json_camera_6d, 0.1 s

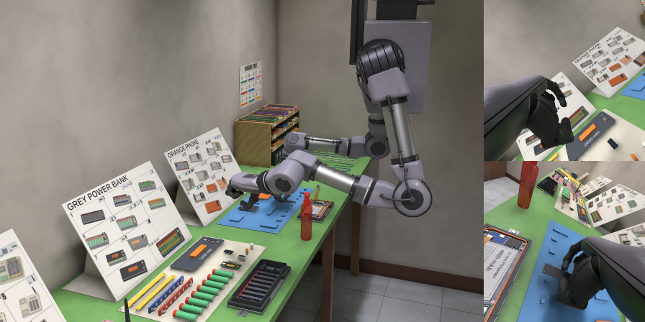R 159 156 1939, 7 96 27, -64 25 -73, 6, tips 16 31 108, 22 59 109, 5 44 68, -12 41 61, -27 39 55. L -15 120 1489, -37 74 56, 69 62 -36, 10, tips 16 -29 108, 22 -64 110, 5 -43 74, -11 -40 66, -27 -37 59. Base. Camera 758, -2 -95 -30
{"right": {"position": [0.159, 0.156, 1.939], "rotation": [0.764, 0.125, -0.633, -0.642, 0.249, -0.725], "gripper": 0.006, "thumb": [0.016, 0.031, 0.108], "index": [0.022, 0.059, 0.109], "middle": [0.005, 0.044, 0.068], "ring": [-0.012, 0.041, 0.061], "little": [-0.027, 0.039, 0.055]}, "left": {"position": [-0.015, 0.120, 1.489], "rotation": [0.616, -0.250, 0.747, 0.693, 0.622, -0.364], "gripper": 0.010, "thumb": [0.016, -0.029, 0.108], "index": [0.022, -0.064, 0.110], "middle": [0.005, -0.043, 0.074], "ring": [-0.011, -0.040, 0.066], "little": [-0.027, -0.037, 0.059]}, "base": [0.000, 0.000, 0.000]}

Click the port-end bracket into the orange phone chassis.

{"right": {"position": [0.185, 0.163, 1.915], "rotation": [0.786, 0.116, -0.607, -0.615, 0.255, -0.746], "gripper": 0.002, "thumb": [0.016, 0.033, 0.108], "index": [0.022, 0.056, 0.109], "middle": [0.005, 0.044, 0.069], "ring": [-0.012, 0.041, 0.061], "little": [-0.028, 0.039, 0.054]}, "left": {"position": [-0.014, 0.120, 1.489], "rotation": [0.616, -0.249, 0.748, 0.693, 0.622, -0.364], "gripper": 0.011, "thumb": [0.015, -0.028, 0.108], "index": [0.023, -0.064, 0.110], "middle": [0.005, -0.043, 0.074], "ring": [-0.012, -0.040, 0.065], "little": [-0.027, -0.038, 0.059]}, "base": [0.000, 0.000, 0.000]}
